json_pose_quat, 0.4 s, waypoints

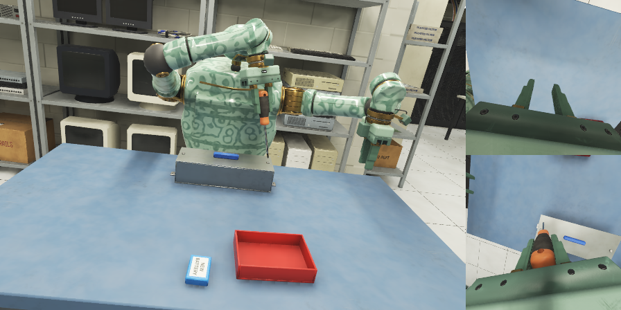R 435 90 250, 18 23 -96, 47 -87 -12, 31. L 519 398 149, 0 0 -100, 100 -1 0, 36. Base. Camera 1380 -23 463, -93 4 -36, 0 99 12
{"right": {"position": [0.435, 0.090, 0.250], "rotation": [0.092, -0.961, -0.234, -0.114], "gripper": 0.031}, "left": {"position": [0.519, 0.398, 0.149], "rotation": [0.000, -0.711, -0.703, 0.001], "gripper": 0.036}, "base": [0.000, 0.000, 0.000]}

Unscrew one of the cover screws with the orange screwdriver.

{"right": {"position": [0.427, 0.117, 0.254], "rotation": [0.041, -0.990, -0.124, -0.049], "gripper": 0.000}, "left": {"position": [0.519, 0.397, 0.149], "rotation": [-0.001, -0.711, -0.703, 0.004]}}
